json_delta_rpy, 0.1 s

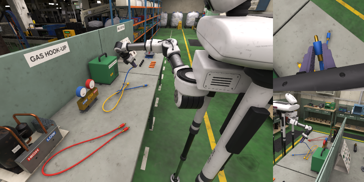R 621 -498 230, -35 -51 -79, -82 57 0, 18. Base. Camera 346 481 637, 21 -81 -55, -97 -25 -2

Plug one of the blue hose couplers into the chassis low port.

{"arm": {"position": {"x": 3.2, "y": 3.2, "z": 18.8}, "rotation": {"roll": -0.7, "pitch": 0.6, "yaw": 2.6}, "grip": 0.00}}
